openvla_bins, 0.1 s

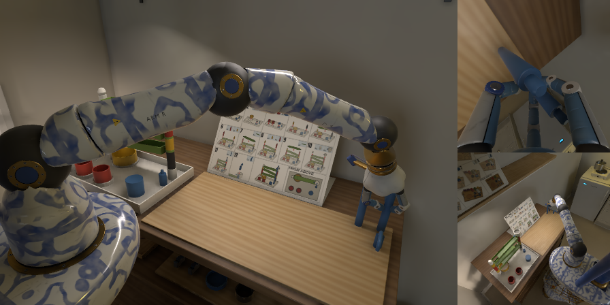R 406 133 763, 41 68 61, 91 -33 -24, 16, tips 0 -15 145, 14 8 146, -14 8 146. Base. Camera 554, 0 -90 -44

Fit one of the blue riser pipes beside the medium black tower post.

126 121 119 128 128 128 1 128 128 128 128 128 128 128 128 128 128 128 128
